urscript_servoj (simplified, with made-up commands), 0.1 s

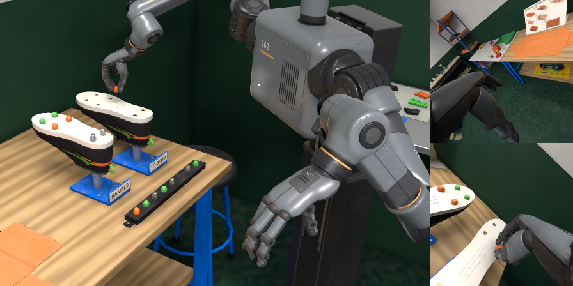R joints 89 135 -112 122 -120 49 -113, 370 -521 233, 0 1 -100, 68 -74 -1, 9, tips 17 33 124, 25 58 125, 6 59 125, -13 42 57. L joints -6 51 42 131 65 -102 10, 413 471 382, 0 0 -100, -100 0 0, 96, tips 17 13 122, 29 -106 123, 6 -107 125, -18 -107 121. Torso joints 746. Base. Camera 879 1078 978, -42 -77 -49, -89 45 5
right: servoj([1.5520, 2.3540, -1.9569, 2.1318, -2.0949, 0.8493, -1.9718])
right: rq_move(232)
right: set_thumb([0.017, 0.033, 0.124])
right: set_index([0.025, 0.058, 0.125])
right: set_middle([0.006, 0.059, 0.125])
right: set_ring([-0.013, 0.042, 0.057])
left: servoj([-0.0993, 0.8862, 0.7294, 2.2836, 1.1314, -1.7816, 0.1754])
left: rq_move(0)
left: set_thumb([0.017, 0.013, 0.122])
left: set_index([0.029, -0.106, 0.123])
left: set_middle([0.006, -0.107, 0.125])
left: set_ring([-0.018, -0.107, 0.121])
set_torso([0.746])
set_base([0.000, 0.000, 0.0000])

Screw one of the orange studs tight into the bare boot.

right: servoj([1.5488, 2.3350, -1.9883, 2.0210, -2.0281, 0.7415, -2.1134])
right: rq_move(254)
right: set_thumb([0.018, 0.044, 0.121])
right: set_index([0.025, 0.054, 0.123])
right: set_middle([0.006, 0.053, 0.122])
left: servoj([-0.1018, 0.8839, 0.7305, 2.2813, 1.1300, -1.7793, 0.1710])
set_torso([0.747])
set_base([0.000, 0.000, -0.0005])
